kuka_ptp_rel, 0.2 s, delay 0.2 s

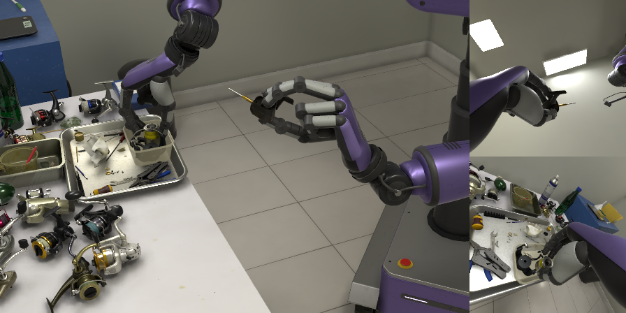R joints -45 105 26 111 58 -84 127, 597 -808 61, 0 0 -100, 5 -100 0, 46, tips 26 46 218, 42 119 219, 11 118 219, -17 70 116, -37 69 105. L joints 51 -7 -67 56 31 51 14, 778 -371 294, 39 -91 15, 4 -14 -99, 26, tips 27 -55 217, 42 -107 219, 11 -106 219, -17 -76 98, -40 -73 89. Torso joints 409. Camera 2104 154 1063, -77 -36 -53, -40 91 -4

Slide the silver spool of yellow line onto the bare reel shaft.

R: PTP_REL {A1 -0.22, A2 0.17, A3 0.02, A4 -0.11, A5 0.04, A6 0.18, A7 0.13}
R: GRIP(36.1)
R: SET_thumb({thumb_x 0.1, thumb_y 3.0, thumb_z 0.0})
R: SET_index({index_x 0.0, index_y -2.5, index_z 0.0})
R: SET_middle({middle_x 0.0, middle_y -2.9, middle_z -0.2})
L: GRIP(10.9)
